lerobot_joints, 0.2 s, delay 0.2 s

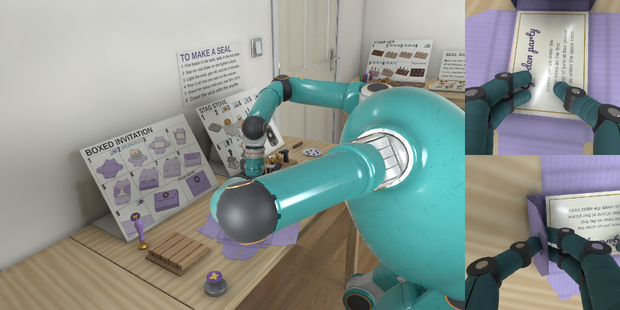R joints 119 42 -85 111 93 -75 -2, 413 18 49, -1 8 -100, -10 99 8, 0, tips 0 -9 144, 12 5 145, -12 5 145. L joints 92 90 -81 136 80 -35 76, 406 141 26, 18 -54 -82, -98 -16 -11, 23, tips 0 21 145, 12 -20 146, -12 -20 146. Torso joints 366. Base. Camera 65 953 607, 38 -85 -37, -92 -38 -7
{"right_j1.pos": 118.8, "right_j2.pos": 42.0, "right_j3.pos": -85.4, "right_j4.pos": 110.6, "right_j5.pos": 92.6, "right_j6.pos": -74.7, "right_j7.pos": -2.0, "right_grip.pos": 0, "right_thumb_x.pos": 0.0, "right_thumb_y.pos": -8.6, "right_thumb_z.pos": 143.7, "right_index_x.pos": 11.5, "right_index_y.pos": 4.7, "right_index_z.pos": 145.3, "right_middle_x.pos": -11.5, "right_middle_y.pos": 4.8, "right_middle_z.pos": 145.1, "left_j1.pos": 91.5, "left_j2.pos": 89.9, "left_j3.pos": -81.5, "left_j4.pos": 135.8, "left_j5.pos": 80.3, "left_j6.pos": -35.1, "left_j7.pos": 76.3, "left_grip.pos": 19, "left_thumb_x.pos": 0.0, "left_thumb_y.pos": 20.6, "left_thumb_z.pos": 145.1, "left_index_x.pos": 11.5, "left_index_y.pos": -19.7, "left_index_z.pos": 146.2, "left_middle_x.pos": -11.5, "left_middle_y.pos": -20.1, "left_middle_z.pos": 146.3, "t1.pos": 366.4, "forward.pos": 0.0, "left.pos": 0.0, "turn_left.pos": 0.0}

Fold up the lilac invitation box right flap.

{"right_j1.pos": 120.5, "right_j2.pos": 38.9, "right_j3.pos": -85.8, "right_j4.pos": 108.5, "right_j5.pos": 93.5, "right_j6.pos": -77.1, "right_j7.pos": -0.8, "right_grip.pos": 0, "right_thumb_x.pos": 0.0, "right_thumb_y.pos": 2.9, "right_thumb_z.pos": 138.1, "right_index_x.pos": 11.5, "right_index_y.pos": -4.3, "right_index_z.pos": 141.1, "right_middle_x.pos": -11.5, "right_middle_y.pos": -4.4, "right_middle_z.pos": 140.9, "left_j1.pos": 90.6, "left_j2.pos": 88.9, "left_j3.pos": -82.5, "left_j4.pos": 134.4, "left_j5.pos": 81.6, "left_j6.pos": -35.1, "left_j7.pos": 75.2, "left_grip.pos": 20, "left_thumb_x.pos": 0.0, "left_thumb_y.pos": 20.7, "left_thumb_z.pos": 145.1, "left_index_x.pos": 11.5, "left_index_y.pos": -19.6, "left_index_z.pos": 146.1, "left_middle_x.pos": -11.5, "left_middle_y.pos": -23.1, "left_middle_z.pos": 150.3, "t1.pos": 365.7, "forward.pos": 0.0, "left.pos": 0.0, "turn_left.pos": 0.0}
